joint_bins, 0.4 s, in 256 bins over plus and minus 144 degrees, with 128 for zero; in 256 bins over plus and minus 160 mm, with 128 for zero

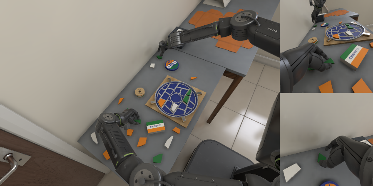R joints 80 38 -106 61 51 -44 103, 704 -319 45, 25 23 -94, 68 -73 0, 23, tips 12 15 104, 13 64 105, 5 37 62, -8 34 55, -18 33 50. L joints 66 30 -80 51 122 -72 -53, 552 140 28, -43 -18 -88, -37 93 0, 5, tips 13 -27 105, 13 -53 105, 5 -37 61, -8 -34 54, -18 -33 49. Torso joints 675. Base. Camera 301 350 757, 39 -40 -83, -81 -58 -9

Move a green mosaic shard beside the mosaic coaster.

128 128 128 128 129 129 127 74 128 128 128 128 128 128 128 128 128 128 128 128 128 128 128 128 128 128 128 128 128 128 5 128 128 128 128 128 128 128 128 128 128 128 128 128 128 128 128 128 128 128
